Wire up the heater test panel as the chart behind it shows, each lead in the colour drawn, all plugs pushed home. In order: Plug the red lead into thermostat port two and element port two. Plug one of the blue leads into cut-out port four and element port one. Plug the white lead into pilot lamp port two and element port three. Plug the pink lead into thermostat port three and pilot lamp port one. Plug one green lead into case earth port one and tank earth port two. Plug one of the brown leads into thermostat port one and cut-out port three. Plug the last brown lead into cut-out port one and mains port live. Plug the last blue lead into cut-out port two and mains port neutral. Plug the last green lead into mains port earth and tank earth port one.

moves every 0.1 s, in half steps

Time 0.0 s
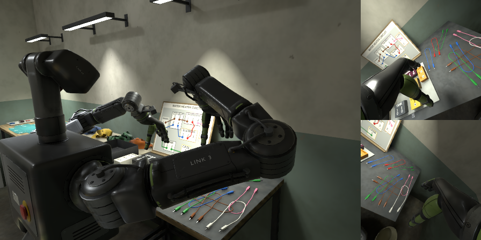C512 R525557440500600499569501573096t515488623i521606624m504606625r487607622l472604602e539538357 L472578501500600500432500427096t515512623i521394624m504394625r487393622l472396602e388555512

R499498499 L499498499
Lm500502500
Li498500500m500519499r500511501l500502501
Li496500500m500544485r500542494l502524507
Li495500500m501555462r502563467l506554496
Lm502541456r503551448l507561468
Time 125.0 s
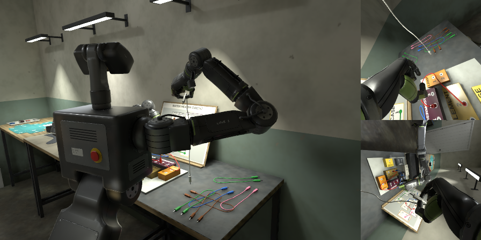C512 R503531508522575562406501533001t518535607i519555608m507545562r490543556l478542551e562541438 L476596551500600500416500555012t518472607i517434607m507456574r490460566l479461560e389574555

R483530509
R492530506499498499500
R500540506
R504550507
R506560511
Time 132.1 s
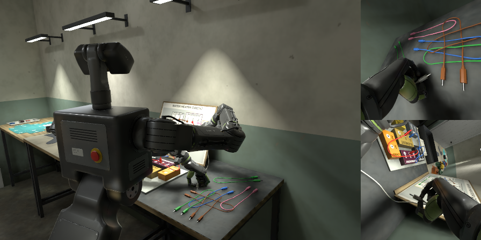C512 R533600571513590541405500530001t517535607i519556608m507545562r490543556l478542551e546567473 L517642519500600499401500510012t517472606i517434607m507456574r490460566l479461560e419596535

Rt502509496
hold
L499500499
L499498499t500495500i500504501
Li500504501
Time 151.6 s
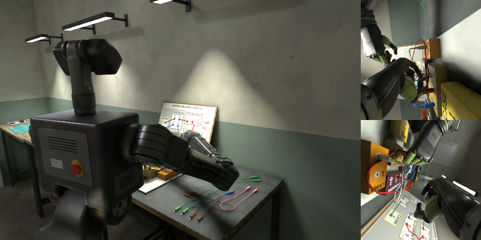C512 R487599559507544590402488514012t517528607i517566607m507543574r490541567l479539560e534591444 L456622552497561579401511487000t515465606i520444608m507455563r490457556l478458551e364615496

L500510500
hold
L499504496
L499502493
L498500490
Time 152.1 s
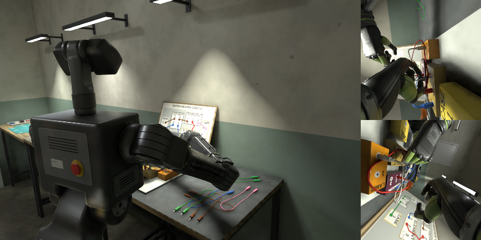C512 R487600559507544590402488514012t517528607i517566607m507543574r490541567l479539560e534591444 L456623552497561579401511487000t515464605i520444608m507455563r490457556l478458551e364615495

L500498486
L500496483
L498496482
L498496482
L498496482
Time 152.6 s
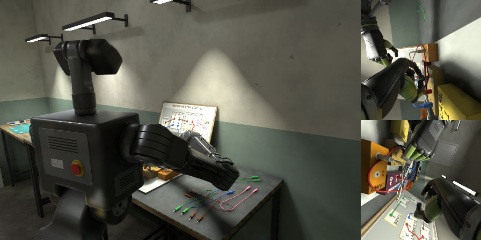C512 R487599559507544590402488514012t517528607i517566607m507543574r490541567l479539560e534591444 L456623548497561579401511488000t516465606i520444608m507455563r490457556l478458551e363616493

L498498487
L500502494
L500504497
L499504499
L499502499
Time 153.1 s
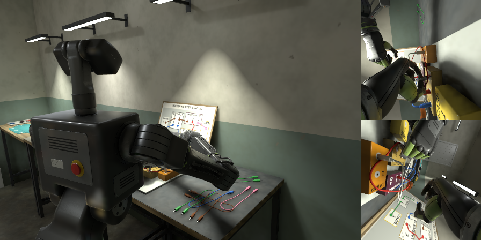C512 R487599559507544590402488514012t517528607i517566607m507543574r490541567l479539560e534591444 L456624547497561579401511488000t516465606i520444608m507455563r490457556l478458551e363617492

L501502499
hold
hold
hold
L499488501
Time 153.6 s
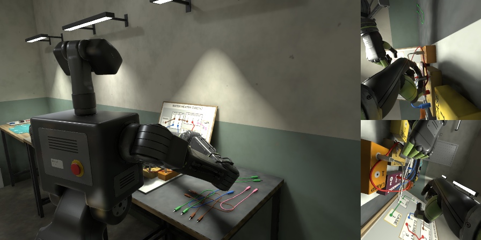C512 R487600559507544590402488514012t517528607i517566607m507543574r490541567l479539560e534591444 L456624547497561579401511488000t516464605i520444608m507455563r490457556l478458551e363617492

L499476504
L499472513
L499474521
L497474528
L499476527
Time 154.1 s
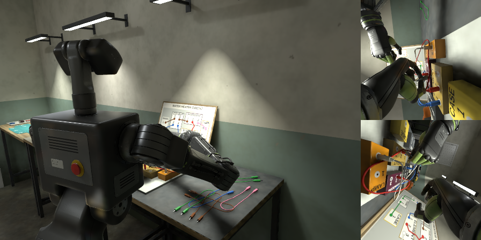C512 R487600559507544590402488514012t517528607i517566607m507543574r490541567l479539560e534591444 L456617552497561579401511488000t516465606i520444608m507455563r490457556l478458551e364614497

L500474520
L503470511
L504470499
L503474489
L503484489
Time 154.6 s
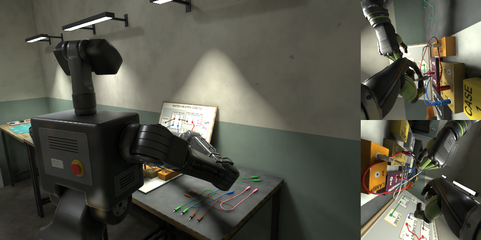C512 R487599559507544590402488514012t517528607i517566607m507543574r490541567l479539560e534591444 L456611553497561579401512488000t516465606i520444608m507455563r490457556l478458551e366612501

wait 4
L499498499
hold
L497498500
hold
hold
hold
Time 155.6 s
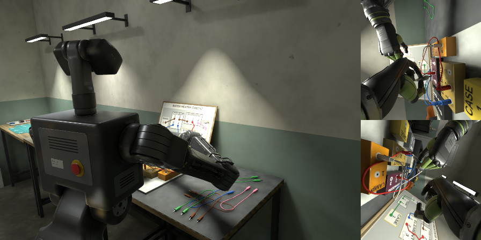C512 R487600559507544590402488514012t517528607i517566607m507543574r490541567l479539560e534591444 L456611553497561579401512488000t516465606i520444608m507455563r490457556l478458551e366612501

L503500483503500500500
L504502470506500500500
L503510466507498501500e501512484
L501518467507498501500
L501526479
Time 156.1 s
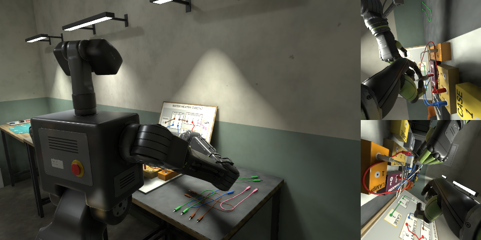C512 R487600559507544590402488514012t517528607i517566607m507543574r490541567l479539560e534591444 L457613547496557582401511487000t516465606i520444608m507455563r490457556l478458551e366615497

L500532492
L499532501
L499526507
L497516511
L499504516
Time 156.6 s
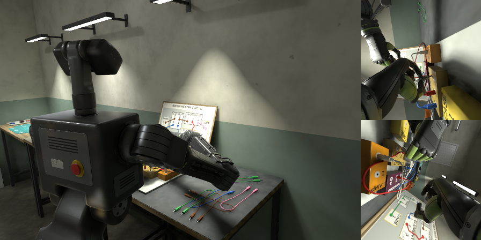C512 R487600559507544590402488514012t517528607i517566607m507543574r490541567l479539560e534591444 L457621548496557582401511488000t516465606i520444608m507455563r490457556l478458551e364616494

L497500517
L497498517
hold
L497496503
hold
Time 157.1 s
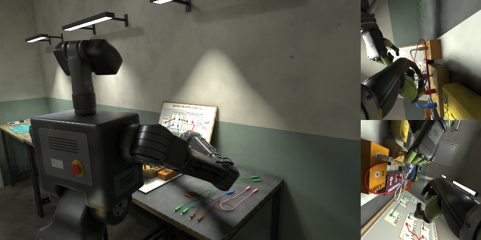C512 R487599559507543590402488514012t517528607i517566607m507543574r490541567l479539560e534591444 L457621551496557582401511488000t517465606i520444608m507455563r490457556l478458551e364615496

hold
L500498500
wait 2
L497504503
L496508504
L497508503
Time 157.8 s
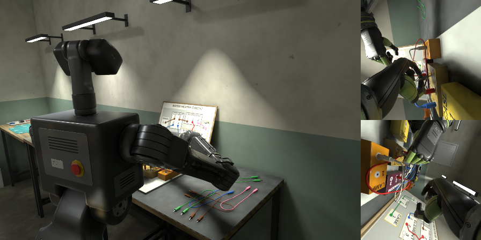C512 R487599559507543590402488514012t517528607i517566607m507543574r490541567l479539560e534591444 L456622552496557582401511487000t517465606i520444608m507455563r490457556l478458551e363615495

L499508501
L500506500
L499504499
L499502496
L499500493
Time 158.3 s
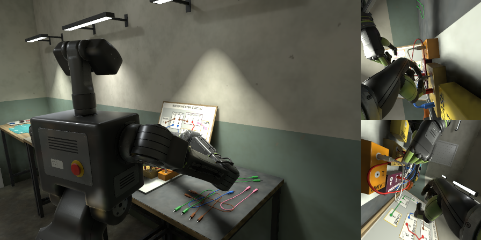C512 R487599559507544590402488514012t517528607i517566607m507543574r490541567l479539560e534591444 L456623552496557582401511487000t516465606i520444608m507455563r490457556l478458551e363616495

L500496489
L498496484
L498496482
L498496482
L500498480
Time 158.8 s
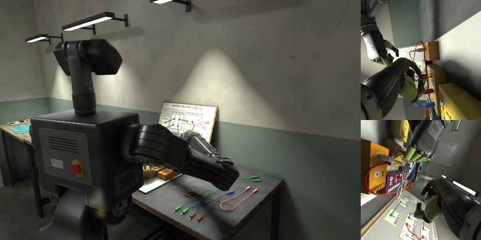C512 R487599559507544590402488514012t517528607i517566607m507543574r490541567l479539560e534591444 L456622549496557582401512487000t516465606i520444608m507455563r490457556l478458551e363616494

L500500480
L500502486
L501504493
L500506494
L499508496
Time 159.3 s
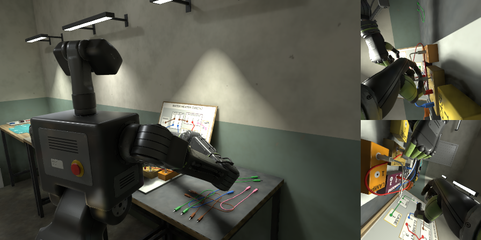C512 R487599559507544590402488514012t517528607i517566607m507543574r490541567l479539560e534591444 L456622547496557582401512488000t516465606i520444608m507455563r490457556l478458551e363617493

L499508496
L500510497
hold
L500504497
hold
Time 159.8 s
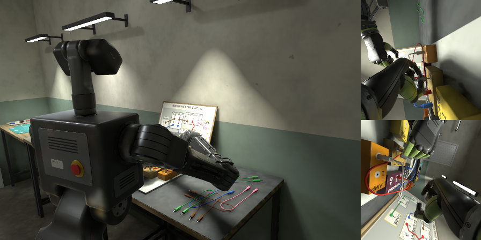C512 R487599559507544590402488514012t517528607i517566607m507543574r490541567l479539560e534591444 L456623547496557582401512488000t515465606i520444608m507455563r490457556l478458551e363617492

hold
L499504496t504486492i502514491
L499506496t504483491i502516489
L499508496i503517489
L500508497
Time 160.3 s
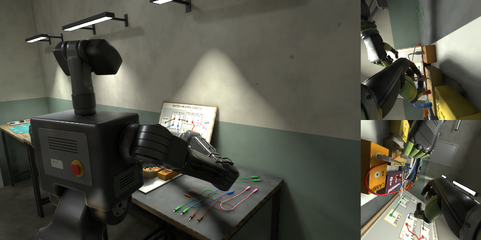C512 R487599559507543590402488514012t517528607i517566607m507543574r490541567l479539560e534591444 L456624546496557582401512488000t515465606i519444608m507455563r490457556l478458551e363617492

L500506497t504483490
hold
hold
L497506497t506476484i506522483
L497508497t506473481i506525480
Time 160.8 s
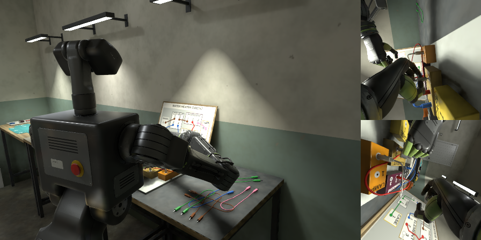C512 R487599559507543590402488514012t517528607i517566607m507543574r490541567l479539560e534591444 L456624546496557582401512488000t515465606i519444608m507455563r490457556l478458551e363617491

L497512497i506525479
L497516497
L497520497i507526479
L499524499
L499526499
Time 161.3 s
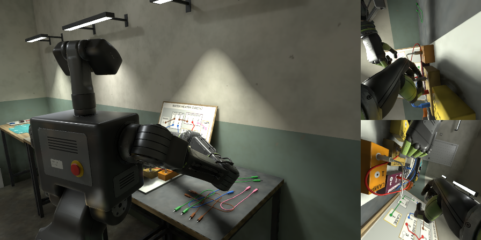C512 R487599559507543590402488514012t517528607i517566607m507543574r490541567l479539560e534591444 L456625546497556583402512488000t513463605i518444608m507455563r490457556l478458551e362618491

L497526497
L496520496
hold
hold
L497520497
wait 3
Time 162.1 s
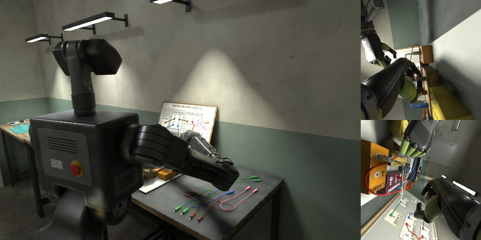C512 R487599559507543590402488514012t517528607i517566607m507543574r490541567l479539560e534591444 L456626546497556583402513488000t513463605i518444608m507455563r490457556l478458551e362618490

R501494499497508500500 L499510499
R503488497494514500500 L499504499
R506480494492522500500 L499502499t507481488i505519486m500501503r500501502l501501501
R511476491490530499500 Lt505496497i501504495m500502507r500501504l501501503
R515478487489534500500 Lt504507502i499492499m499501507r501503507l501502507
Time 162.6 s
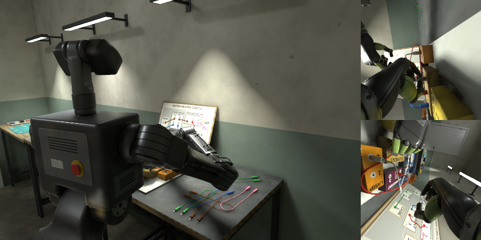C512 R490596558524550583406490533012t517528607i517566607m507543574r490541567l479539560e533591445 L456626546496557582401512488000t514464605i519443607m507457567r490458559l479459553e362618491

R522480486490536502500 Lt504509501i499490500r500502508
R530482481492536503500 Lt503510502i499490501m500500502
R534486477490536504500 L500496497t501504500i499495500m500500502l500500502
R535490476489534503500 L500484486i500499500m500500504r500500503
R538492476490534504500 L501470476i500501500r500500503l500501501
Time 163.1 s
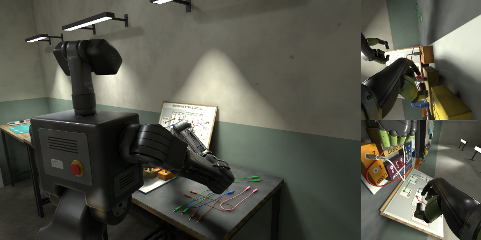C512 R499593552547559566422493563012t517528607i517566607m507543574r490541567l479539560e530594445 L456624544496557582401511488013t518473607i517433608m506457573r490460566l479460559e362618490

R541492473492536506500 L505446474496504501500t499499500r500500501
R541492473492534506500 L510424479492510503500
R539492474492534506500 L515408490489514506500r500500499
R538492476492534506500 L520398503486516506500
R539492474492534506500 L528394508485518507500
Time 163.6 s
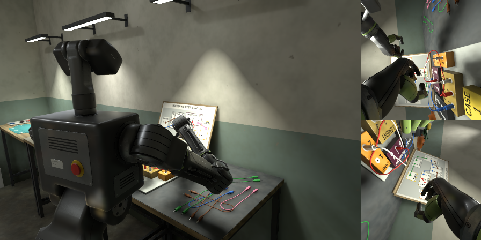C512 R511592544561567542447495585012t517528607i517566607m507543574r490541567l479539560e529595446 L460602542503565576400507498012t517472607i517434608m506457574r490460567l478461559e370612503

R539492474493534507500 L538400510483520509500
R539492474492536509500 L557422514482520510500
R538492473493536510500 L571448516482518510500
R541490473494534509500 L564472515487514507500
R541490473494534509500 L547488509493508504500
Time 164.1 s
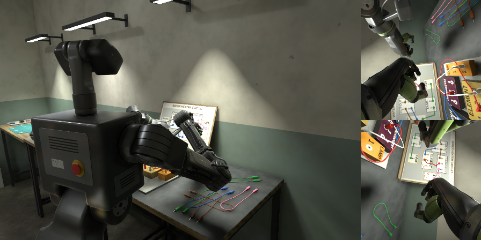C512 R523590537565574516478498598012t517528607i517566607m507543574r490541567l479539560e528594448 L476587546508576564401500513012t517472607i517434608m506457574r490460567l478461559e391597518

R538492473496536510500 L523496503497504500500
R537492474496534510500
R537492474497534509500
R539492474499534510500 L497498500500500500500
R539492474499536510500
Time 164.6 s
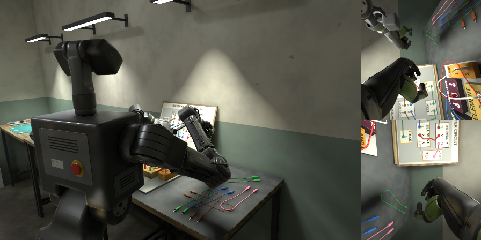C512 R534589529559581493511500599012t517528607i517566607m507543574r490541567l479539560e528592450 L478587546509577563401500514012t517472607i517434608m506457574r490460567l478461559e394596519

R539492474499536510500
R537492474500534511500
R537492474500534511500
R534494477502536510500
R528494480503536508500
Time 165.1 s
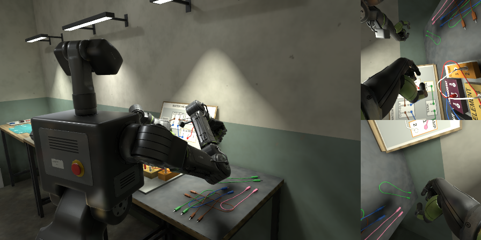C512 R543588523545586477541503591012t517528607i517566607m507543574r490541567l479539560e528589452 L478587546509577563401500514012t517472607i517434608m506457574r490460567l478461559e394596519

R522496483504534510500
R517500486504534510500
R510500490503528508500
R506494497504520504500e445520533
R506498494504520504500e417534542 L499498499
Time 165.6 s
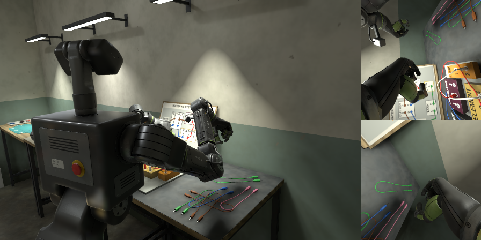C512 R548588520529591469565505575012t517528607i517566607m507543574r490541567l479539560e523590457 L478587546509577563401500514012t517472607i517434608m506457574r490460567l478461559e394596519

R501508490501522507500e441520529
R506506491503528506500e462504522
R508504491506534506500e461498526
R507504490507536507500e461496526
R507504490507534507500e466492523
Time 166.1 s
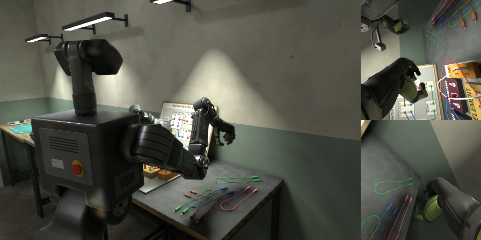C512 R549590518513594467584507553012t517528607i517566607m507543574r490541567l479539560e509592464 L478587546509577563401500514012t517472607i517434608m506457574r490460567l478461559e394596519

R507502490507534507500e472490520
R507502490509536506500e476488519
R507504490509536506500e480488517
R508504491510536504500e482486516
R507504490510536504500e483488514
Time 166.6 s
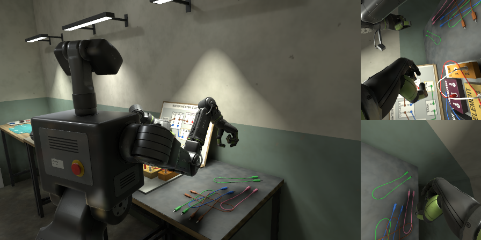C512 R551592516498596472596510526012t517528607i517566607m507543574r490541567l479539560e503589469 L478587546509577563401500514012t517472607i517434608m506457574r490460567l478461559e394596519

R507502490510536504500e486488511
R506504491510536504500e489488511
R507502490511536503500e489486511
R507504490511536503500e490488510
R507502490511536500500e492488509
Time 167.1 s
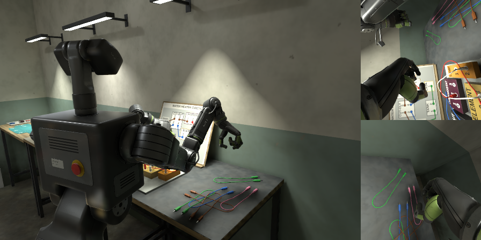C512 R552594514486598485599513493012t517528607i517566607m507543574r490541567l479539560e499586472 L478587546509577563401500514012t517472607i517434608m506457574r490460567l478461559e394596519

R506504491511536500500e492490509
R507504493511536500500e493490507
R507504490510536498500e496490507
R507502490510536498500e494490506
R506504491510534498500e494492506
